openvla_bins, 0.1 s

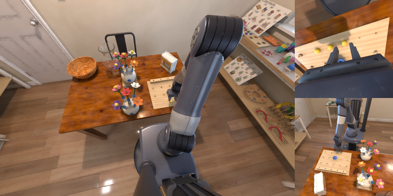R 200 8 787, 0 50 86, -98 16 -9, 37. Base. Head -8 60. Camera 745, 0 -50 -86

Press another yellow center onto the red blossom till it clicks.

128 128 128 128 128 128 86 128 128 128 128 128
